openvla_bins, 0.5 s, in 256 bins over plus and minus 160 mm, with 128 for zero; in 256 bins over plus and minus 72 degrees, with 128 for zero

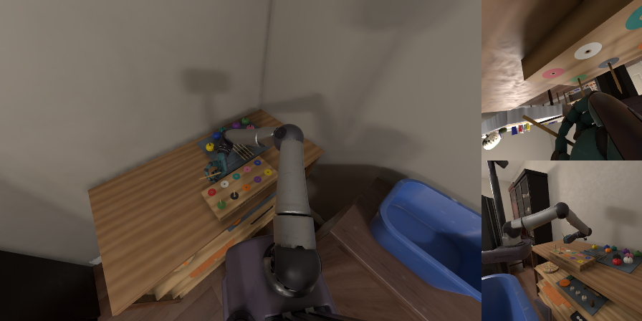R -155 78 723, -66 48 -57, 45 87 22, 0, tips 18 38 106, 19 53 108, 7 45 64, -10 42 58, -21 41 52. Base. Head -8 50. Camera 759, 0 -64 -77

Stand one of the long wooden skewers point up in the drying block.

129 137 130 106 168 116 0 128 128 128 128 128 128 128 128 128 128 128 128 128 128 128 128 128 128 128 128
